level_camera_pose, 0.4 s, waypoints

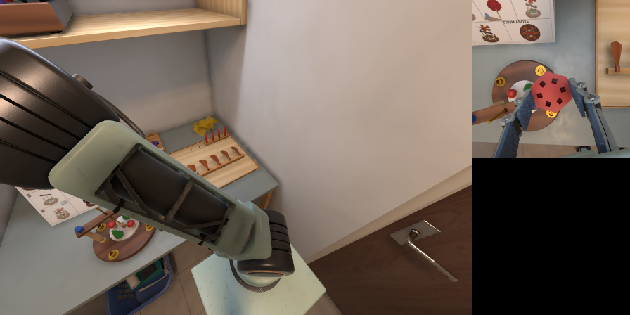R -447 547 352, -19 96 18, 70 1 72, 60. Base. Camera 789, 0 75 67, 100 0 0
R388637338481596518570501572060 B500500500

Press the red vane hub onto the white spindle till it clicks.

R375629318480597517569501572048
